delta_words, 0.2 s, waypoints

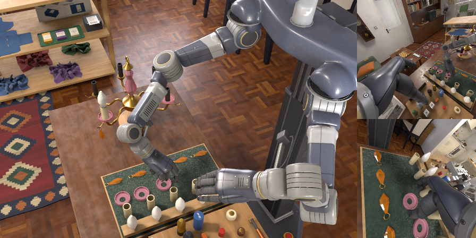R -53 1163 841, 0 100 1, 94 0 -34, 69, tips 15 5 125, 24 89 125, 6 89 125, -10 40 66, -21 40 59. L 112 786 537, -13 91 40, 98 16 -6, 96, tips 15 12 123, 21 -106 124, 4 -106 125, -13 -107 122, -28 -104 102. Base. Camera 1217, 0 72 70, 100 0 0

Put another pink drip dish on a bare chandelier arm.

R left 1 down 15 near 7 tipaway 0 open 1t499501500i500500500m500499500l500500500 L right 0 B500499500
